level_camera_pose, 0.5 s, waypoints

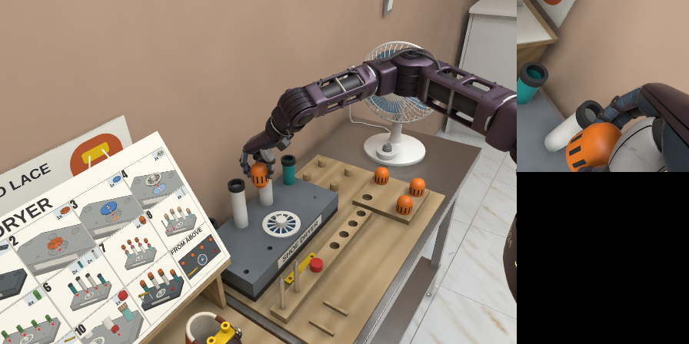R -41 543 777, 0 100 -1, -93 0 38, 34, tips 12 14 105, 21 61 105, 5 61 105, -9 35 47, -18 35 43. Base. Camera 794, -4 57 82, 100 8 0
R490636444500600499407500538034t500500500i500500500m500500500r500500500l500500500 B500500500

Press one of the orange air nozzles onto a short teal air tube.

R464639431500600500403500526020t503530491i498485496m500485495
